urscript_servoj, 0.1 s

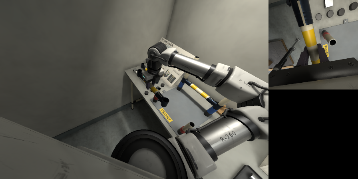R joints 59 105 -80 123 -72 90 20, 629 36 202, 1 0 -100, 71 -70 1, 27. Torso joints 684. Base. Camera 244 23 621, 61 19 -77, 29 -96 0
servoj([1.0266, 1.8353, -1.3919, 2.1502, -1.2595, 1.5699, 0.3575])
rq_move(193)
set_torso([0.684])
set_base([0.000, 0.000, 0.0000])

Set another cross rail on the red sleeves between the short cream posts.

servoj([1.2012, 1.8121, -1.3506, 2.2313, -1.2476, 1.5934, 0.2712])
rq_move(218)
